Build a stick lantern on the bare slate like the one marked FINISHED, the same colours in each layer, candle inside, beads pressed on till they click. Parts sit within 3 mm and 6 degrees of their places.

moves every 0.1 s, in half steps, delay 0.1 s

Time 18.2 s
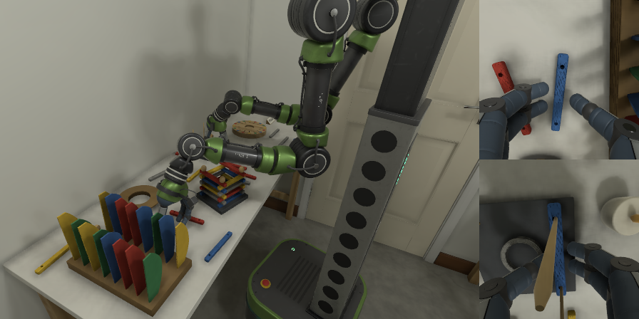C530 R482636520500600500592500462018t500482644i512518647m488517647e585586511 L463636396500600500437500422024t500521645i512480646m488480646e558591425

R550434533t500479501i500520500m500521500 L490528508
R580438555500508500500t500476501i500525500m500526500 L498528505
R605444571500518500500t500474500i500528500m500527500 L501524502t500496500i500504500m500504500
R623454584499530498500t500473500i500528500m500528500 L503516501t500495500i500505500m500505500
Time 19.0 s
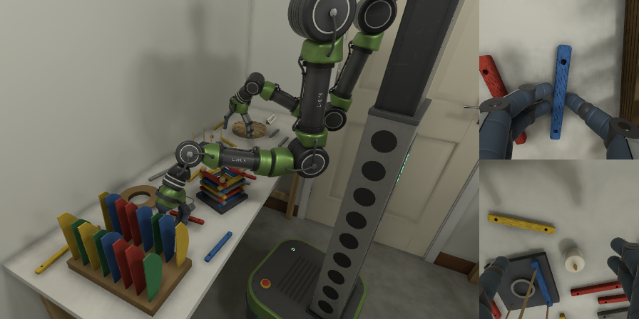C530 R508621537500600499583500445122t500429646i512570647m488567647e603591513 L461642398500600500437500422014t500516645i512485647m488485647e557591425

R644494585502558499500 Lt500497499i500503499m500503499
R644498585501560497500 Lt500489495i500508496m500509496
R644498585501560497500 L502496499t500482490i500514493m500514493
R642498586501562497500 L501476502t500480489i500516493m500516493
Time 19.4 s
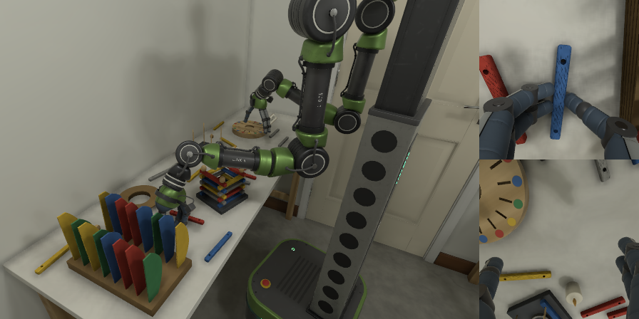C530 R530619551499600499563500423126t500425645i512575646m488574647e618591510 L461642398500600500437500422010t500514646i512487647m488487647e557591425

R643496588501562497500 L501452508m500516493
R643492588502560499500 L499432534500504500500t500482491
R642488590502558499500 L497426565500508500500i500517493
R640484591502556499500 L493430602500518500500
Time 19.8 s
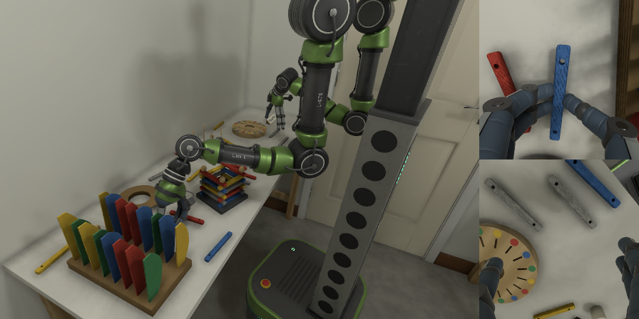C530 R552618565499600499535500406126t500425645i512575647m488574647e626591503 L461637399500600500437500422008t500512644i512487646m488487646e557591425

R640482591501552497500 L492438630500528500500
R638482592501548497500 L493448649500538500500
R636482592501542497500 L493458657502544499500
R631486590501532497500 L495464661502550499500
